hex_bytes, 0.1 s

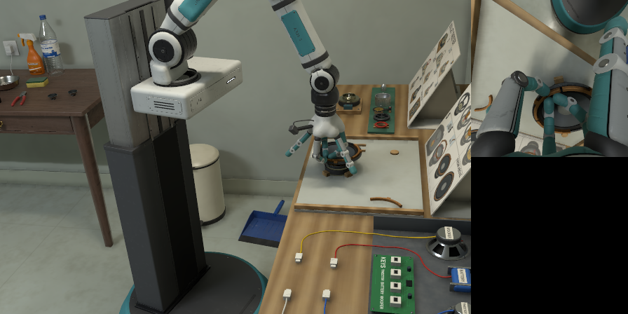R 194 789 1492, 0 100 0, 62 0 79, 11, tips 0 -13 133, 109 -36 133, 8 11 133, -8 10 133, -105 -34 136. Base. Camera 863, -4 45 89, 100 9 0

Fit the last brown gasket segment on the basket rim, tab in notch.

800800800800800800DDD8008008008177FA7E88008008008008008007EA7F67EA800800800
